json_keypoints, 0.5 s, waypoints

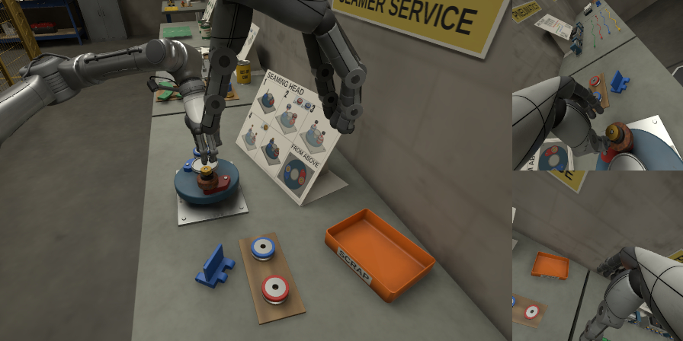R 601 115 1333, 0 0 -100, 100 0 0, 104, tips 9 -10 133, 25 112 135, 7 113 135, -11 113 131. L 474 492 1049, 0 0 -100, -41 91 0, 40, tips 14 -23 134, 25 -78 135, 6 -79 135, -11 -43 71. Camera 566 -137 1457, 5 80 -60, 100 -8 -2
{"right": {"points": [600.8, 115.7, 1453.0, 538.9, 115.4, 1333.0, 662.6, 115.4, 1333.0], "thumb": [8.8, -10.0, 133.1], "index": [24.9, 112.2, 134.9], "middle": [6.5, 112.7, 135.3], "ring": [-11.4, 113.1, 131.4]}, "left": {"points": [473.5, 491.0, 1169.4, 461.6, 518.8, 1049.5, 485.9, 464.3, 1049.3], "thumb": [14.0, -22.7, 134.4], "index": [25.4, -78.3, 135.2], "middle": [6.4, -78.8, 135.0], "ring": [-11.0, -43.4, 71.0]}}

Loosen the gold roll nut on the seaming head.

{"right": {"points": [602.1, 115.9, 1452.3, 540.1, 115.8, 1332.4, 663.8, 115.8, 1332.2]}, "left": {"points": [473.1, 491.3, 1149.9, 479.1, 520.4, 1029.9, 466.3, 461.8, 1030.0], "thumb": [14.2, -22.4, 134.5], "index": [25.1, -79.0, 135.6], "middle": [6.4, -79.0, 135.1], "ring": [-11.0, -42.8, 70.7]}}
